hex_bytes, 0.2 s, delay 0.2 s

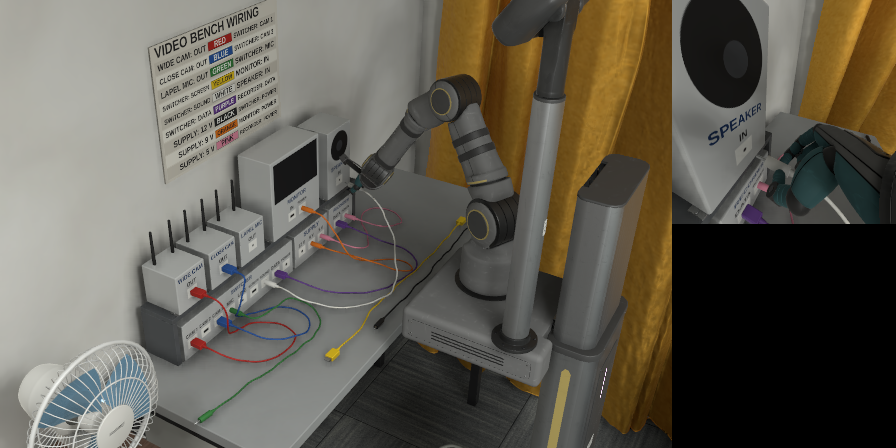R 49 1027 1865, -52 79 33, 54 0 84, 3, tips 15 27 90, 15 47 92, 6 38 53. Base. Camera 1174, 0 52 85, 100 0 0

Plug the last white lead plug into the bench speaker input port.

8057FE803800800800FFF800800800800800800800800800800800800
